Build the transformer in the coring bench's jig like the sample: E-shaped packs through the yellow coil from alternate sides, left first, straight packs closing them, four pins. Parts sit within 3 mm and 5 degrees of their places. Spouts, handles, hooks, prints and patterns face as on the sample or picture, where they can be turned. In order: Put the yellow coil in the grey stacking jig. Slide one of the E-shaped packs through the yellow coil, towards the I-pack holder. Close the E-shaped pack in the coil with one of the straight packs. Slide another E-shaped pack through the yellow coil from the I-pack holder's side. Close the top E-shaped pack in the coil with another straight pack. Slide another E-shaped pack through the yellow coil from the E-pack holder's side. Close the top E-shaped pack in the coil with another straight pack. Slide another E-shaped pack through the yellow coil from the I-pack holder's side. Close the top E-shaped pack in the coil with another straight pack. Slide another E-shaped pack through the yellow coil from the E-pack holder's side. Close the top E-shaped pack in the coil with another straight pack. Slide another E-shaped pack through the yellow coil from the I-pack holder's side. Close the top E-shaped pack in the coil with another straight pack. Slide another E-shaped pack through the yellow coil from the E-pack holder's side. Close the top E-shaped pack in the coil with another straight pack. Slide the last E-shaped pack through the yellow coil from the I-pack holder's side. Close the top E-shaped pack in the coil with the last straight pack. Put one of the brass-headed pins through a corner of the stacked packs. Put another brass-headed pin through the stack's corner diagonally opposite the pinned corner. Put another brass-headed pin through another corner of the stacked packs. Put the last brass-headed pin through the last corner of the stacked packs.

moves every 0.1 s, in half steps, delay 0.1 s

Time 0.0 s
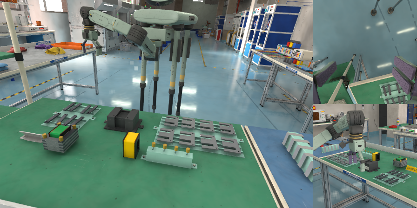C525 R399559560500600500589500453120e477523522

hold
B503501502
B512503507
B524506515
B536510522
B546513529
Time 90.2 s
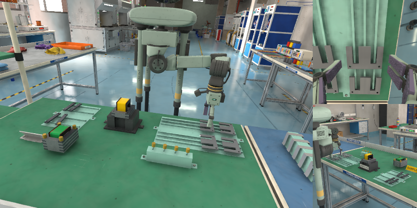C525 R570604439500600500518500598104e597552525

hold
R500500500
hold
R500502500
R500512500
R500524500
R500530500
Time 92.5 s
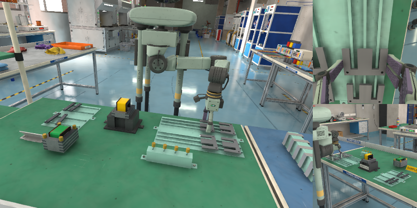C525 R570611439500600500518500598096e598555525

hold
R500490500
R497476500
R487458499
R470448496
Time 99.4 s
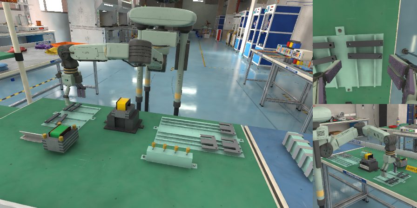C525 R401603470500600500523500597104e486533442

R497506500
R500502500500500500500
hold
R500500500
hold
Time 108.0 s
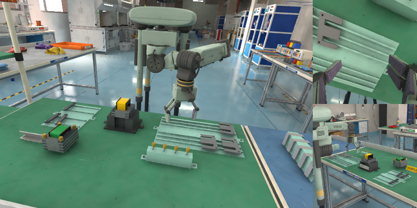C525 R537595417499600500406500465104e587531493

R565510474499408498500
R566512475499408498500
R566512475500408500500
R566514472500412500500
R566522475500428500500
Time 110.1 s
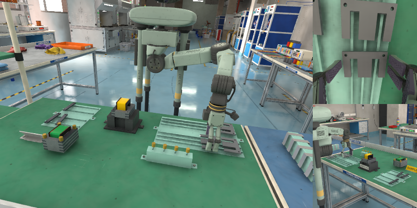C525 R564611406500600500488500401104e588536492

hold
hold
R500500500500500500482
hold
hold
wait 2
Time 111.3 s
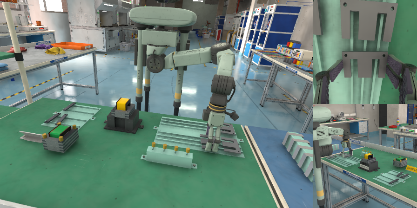C525 R564611406500600500488500401096e588536492

R500488500
R498474501
R485454506500506500500
R467442512500514500500
R439446521500534500500
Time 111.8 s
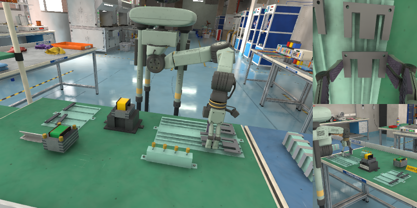C525 R562605407500600500485500401096e587531493

R418460529500554500500
R406466533500574500500
R403466532500584500500
R403466532501590502500
R401468534503592500500e493506476
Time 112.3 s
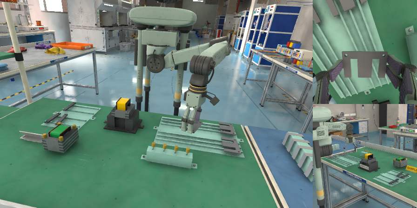C525 R540595415500600499432500426096e585527493

R404468534502590499500
R406468533500590500500
R403468532501592502500
R401468534501592502500
R403468532501590502500
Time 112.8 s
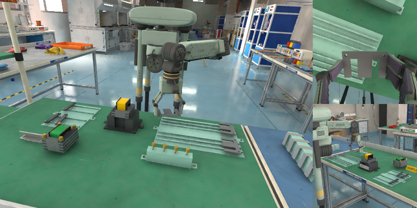C525 R512586425500600500400500509096e581528483

R403470532501590502500
R403474532500590500500
R402478531500590500500
R398482529500592500500
R397488527501592502500
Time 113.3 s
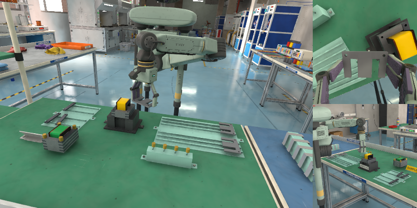C525 R486579433500600499439501580096e569529467

R395494526501592502500
R395498526500590500500
R396498523500578500500
R396500523500564500500
R403508522501540502500
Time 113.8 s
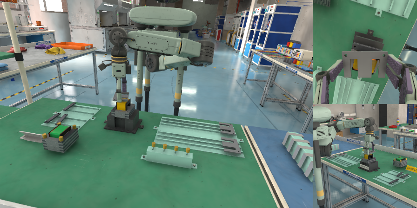C525 R462578439501600500505500600096e547531450

R421518520500518503500
R452534512500506503500
R487548502
R510544497
R522530497
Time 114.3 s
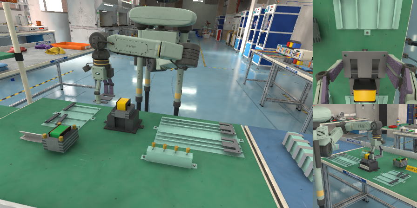C525 R448587442500600500518500598096e539535445

R518512497
R509504499
hold
hold
R502498499
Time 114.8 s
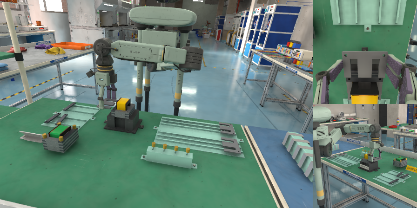C525 R451590442500600500518500598096e541536445

hold
hold
hold
R507500500
R516502498
R527502496
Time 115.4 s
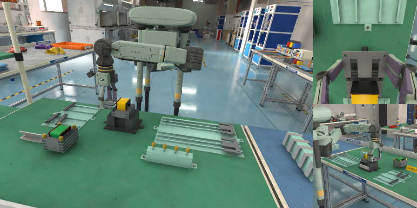C525 R452590441500600500518500598096e543536446

R533502494
R538500495e532512514
R541500493
R541500493
R539498492
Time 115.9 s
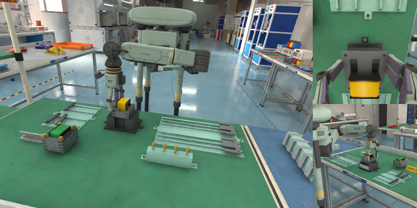C525 R462591440499600500518500598096e552539450

R529498496
R520500498
R513500498
R508500497
R504500499
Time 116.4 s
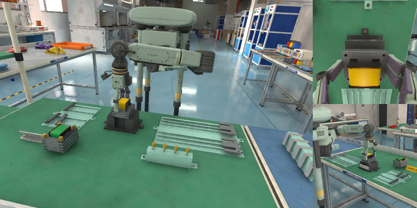C525 R468591439500600500518500598096e557540453

hold
R500500500
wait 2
R500502500500500500510
R500502500500500500508
hold
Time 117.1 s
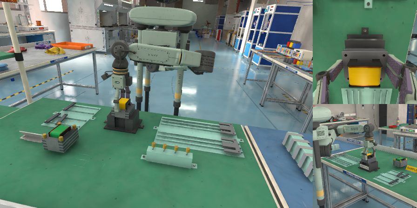C525 R468591439500600500518500598097e556540453

hold
hold
hold
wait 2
R498488501
R494476502
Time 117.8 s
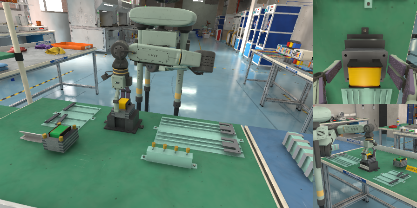C525 R468590439500600500518500598104e556540453

R476474505
R454480508
R427490511
R406498513500498500500
R395508508500494500500
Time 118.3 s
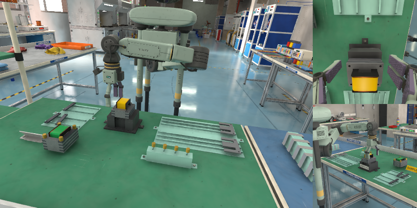C525 R454586441500600500518500598104e543535447

R394516502500492500500
R393522495500490500500
R393526491498488501500
R393528488498488501500
R393528488500488503500
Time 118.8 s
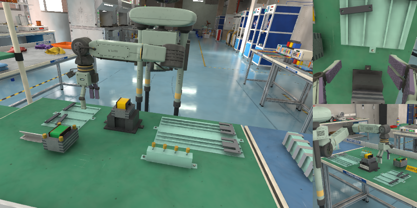C525 R425592440501600500508500600104e515535439

R396528488500488503500
R396532488498488501500
R413538491498492501500
R428542492
R455538495500498503500
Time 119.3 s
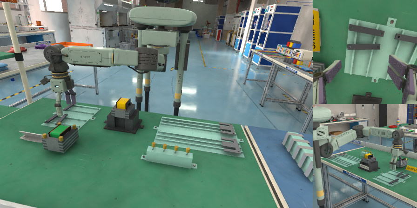C525 R401601438501600501500499600104e491539439

R479528498
R493516497
R497508500498500501500
hold
hold
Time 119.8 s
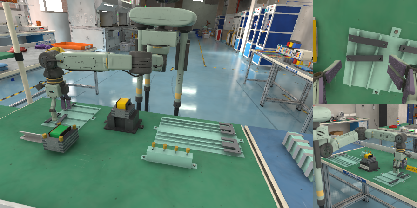C525 R398605438500600500500500600104e488542439

hold
R502512499
R500526500
R500532500
R500528500
R500516500
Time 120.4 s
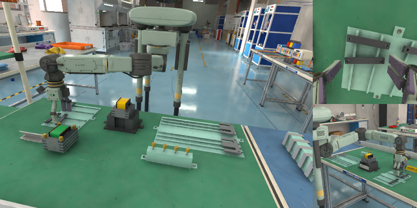C525 R398610438500600500500500600104e488544439

R500508500
hold
hold
hold
R500500500500500500482
hold
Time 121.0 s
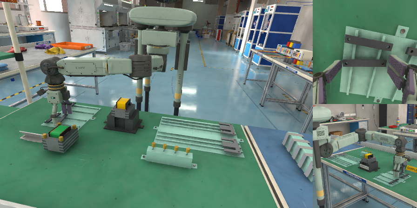C525 R398611438500600500500500600104e488545439

hold
hold
hold
hold
hold
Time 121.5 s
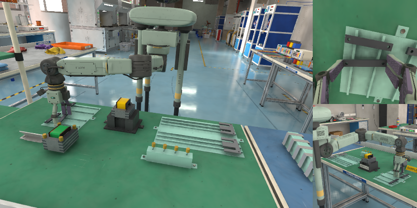C525 R398611438500600500500500600096e488545439

hold
hold
hold
R500488500
R503474500
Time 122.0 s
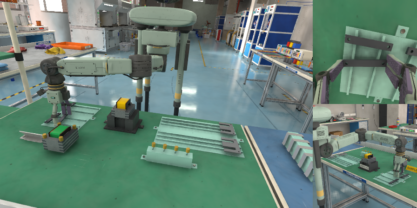C525 R398611438500600500500500600096e488545439

R514454500
R530442501
R558440503500502500500
R582448505500506500500e581476496
R598452504500508500500
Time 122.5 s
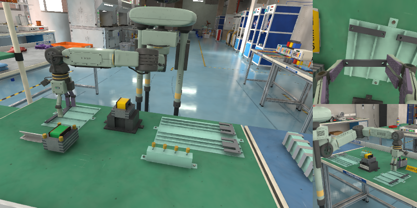C525 R409598438500600499501501600096e500538439

R600452505502508499500
R600452505502508499500
R597454505502506499500
R601454504500506497500
R603458503500508497500
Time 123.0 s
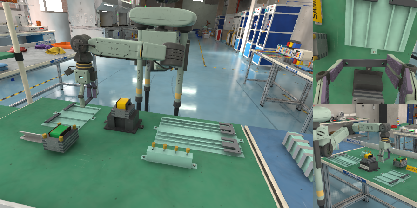C525 R435585439499600499508501600096e526532442

R603464500502508499500
R604472497502508499500
R609480494502508499500
R611488490502508499500
R607494488502506499500
